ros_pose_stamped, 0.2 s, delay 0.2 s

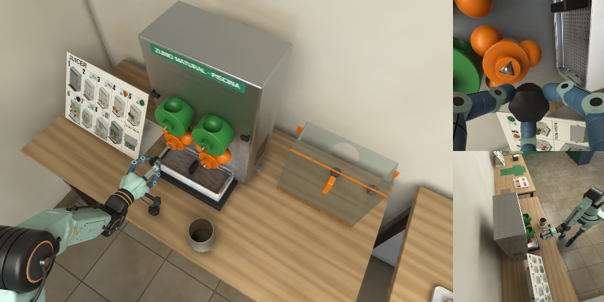R 656 -90 187, 92 -33 -23, 6 66 -75, 33, tips 0 -24 146, 21 12 146, -21 12 146. Base. Camera 162 -371 1095, 53 4 -84, 10 -99 2
pose: {position: {x: 0.6562, y: -0.0902, z: 0.1873}, orientation: {x: -0.203, y: 0.756, z: -0.356, w: 0.511}}
gripper: {position: 0.0329}
thumb: {thumb_x: 0.0000, thumb_y: -0.0241, thumb_z: 0.1460}
index: {index_x: 0.0214, index_y: 0.0124, index_z: 0.1462}
middle: {middle_x: -0.0212, middle_y: 0.0124, middle_z: 0.1463}
base: {forward: 0.0000, left: 0.0000, turn_left: 0.000}

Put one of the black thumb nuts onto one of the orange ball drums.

pose: {position: {x: 0.6695, y: -0.1045, z: 0.2009}, orientation: {x: -0.233, y: 0.684, z: -0.466, w: 0.510}}
gripper: {position: 0.0179}
thumb: {thumb_x: 0.0000, thumb_y: 0.0020, thumb_z: 0.1319}
index: {index_x: -0.0106, index_y: -0.0066, index_z: 0.1232}
middle: {middle_x: 0.0128, middle_y: -0.0065, middle_z: 0.1233}
base: {forward: -0.0001, left: 0.0000, turn_left: 0.000}
